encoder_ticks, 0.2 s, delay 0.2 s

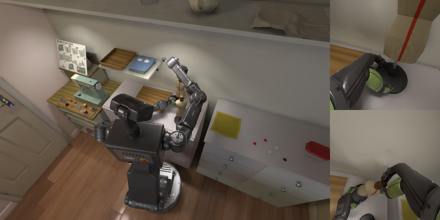R joints 91 20 -64 70 44 -105 69, 632 -168 322, 0 0 -100, 83 -56 0, 20, tips 15 30 124, 24 64 125, 7 66 125, -10 42 56, -22 42 51. L joints 47 -1 -65 60 1 -35 105, 616 -146 27, 25 -69 -68, -96 -26 -8, 66, tips 15 -6 125, 24 -87 125, 6 -88 125, -10 -40 66, -21 -39 60. Torso joints 474. Base. Camera -318 -268 1147, 58 16 -80, 17 -98 -7
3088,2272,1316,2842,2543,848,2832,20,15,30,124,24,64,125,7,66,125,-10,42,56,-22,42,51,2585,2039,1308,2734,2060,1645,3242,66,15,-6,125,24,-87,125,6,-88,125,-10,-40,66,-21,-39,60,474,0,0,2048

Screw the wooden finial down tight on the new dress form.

3070,2336,1339,2897,2614,955,2644,23,15,28,124,24,67,125,7,68,126,-10,42,56,-21,41,51,2587,2034,1293,2713,2048,1654,3261,51,9,-16,124,24,-87,125,5,-84,125,-10,-40,66,-21,-39,60,474,0,0,2048
